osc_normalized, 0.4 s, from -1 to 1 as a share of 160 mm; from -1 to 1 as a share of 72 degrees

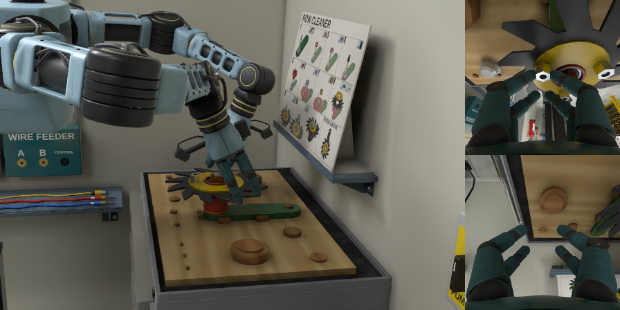R 449 -198 178, 42 0 -91, 0 100 0, 42, tips 19 -29 131, 19 29 131, -19 28 131, -19 -29 131. L 448 82 133, -38 3 -92, -6 -100 -1, 17, tips 18 17 131, 19 -16 131, -19 -11 131, -19 11 131. Base. Camera 217 -1198 563, 19 93 -30, 98 -19 4

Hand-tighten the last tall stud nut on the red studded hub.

[0.000, 0.000, 0.000, 0.000, 0.000, 0.000, 0.26, 0.000, 0.000, 0.000, 0.000, 0.000, 0.000, 0.000, 0.000, 0.000, 0.000, 0.000, 0.000, 0.000, 0.000, 0.000, 0.001, 0.001, -0.055, 1.00, 0.000, -0.052, -0.020, 0.000, 0.084, -0.042, 0.000, 0.083, -0.039, 0.000, -0.083, -0.039, 0.000, 0.000, 0.000]
